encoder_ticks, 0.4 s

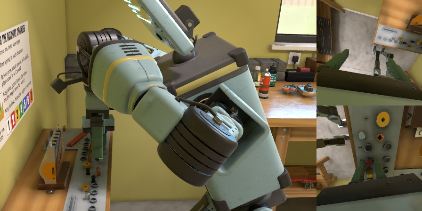R joints 137 32 -120 126 -87 65 -11, 380 -131 26, 0 0 -100, 99 17 0, 26. L joints 155 67 -94 124 120 -107 61, 352 307 267, 1 0 -100, 0 -100 0, 110. Torso joints 408. Base. Camera 310 1020 608, -12 -93 -34, -99 11 4
3606,2416,679,3487,1063,2788,1922,26,3811,2811,977,3458,3417,832,2741,110,408,0,0,2048

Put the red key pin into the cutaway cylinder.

3606,2417,680,3487,1063,2788,1922,0,3811,2811,977,3458,3416,832,2741,110,408,0,0,2048
